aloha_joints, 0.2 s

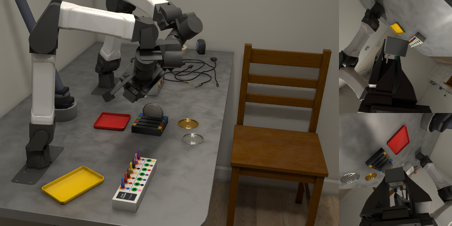R joints 20 7 95 79 45 -47, 283 -117 160, -24 66 -71, -85 21 48, 40. L joints 37 21 81 40 30 -18, 323 -78 194, -29 -87 -39, 88 -8 -47, 2. Camera 594 -1229 656, -16 89 -43, 98 18 2
[0.651, 0.374, 1.421, 0.693, 0.518, -0.319, 0.03, 0.343, 0.118, 1.652, 1.377, 0.789, -0.822, 0.53]

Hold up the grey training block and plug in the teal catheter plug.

[0.663, 0.322, 1.486, 0.626, 0.581, -0.252, 0.00, 0.362, 0.082, 1.678, 1.334, 0.816, -0.724, 0.39]
